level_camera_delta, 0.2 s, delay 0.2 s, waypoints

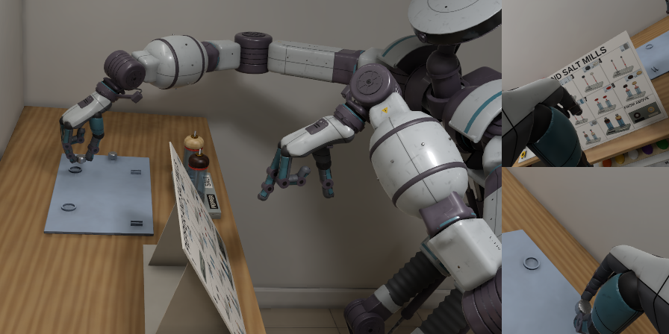R -353 725 1525, -1 100 0, -87 -1 -50, 10, tips 21 36 153, 24 77 154, 9 55 83. L 164 557 1125, 0 100 0, 95 0 31, 83, tips 22 14 152, 22 -126 154, 8 -54 93. Base. Camera 809, 6 42 91, 99 -13 0

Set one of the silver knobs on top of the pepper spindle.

R592453487500500500490t501509498i501493498m500500497 L501500500500500500501t500500500i500496498m500500500 B501500500
